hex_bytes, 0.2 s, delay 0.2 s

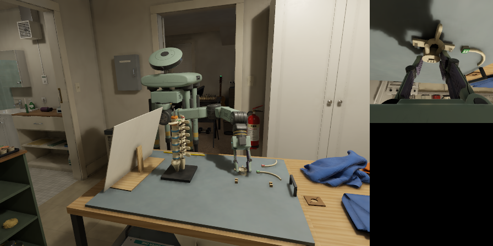R 251 451 902, -3 85 -52, 100 0 -6, 39. Base. Camera 1355, -1 24 97, 100 4 0

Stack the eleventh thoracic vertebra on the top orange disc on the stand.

79B64263D8A887D97DBD7800800800
